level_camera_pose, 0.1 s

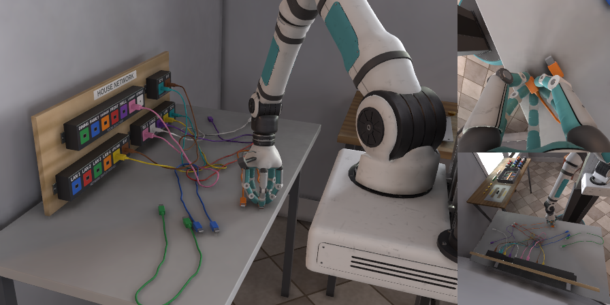R 106 689 1224, 0 98 -18, 1 18 98, 27, tips 0 -26 148, 14 -4 148, 11 15 148, -12 16 147, -15 -5 147. Base. Camera 707, 1 41 91, 100 -3 0
R526672556500598482501518598027t500500500i500500500m500500500r500500500l500500500 B500500500

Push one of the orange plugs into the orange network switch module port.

R527672556500598481501519598017t500508497i492502495m494492495r506492495l508502495
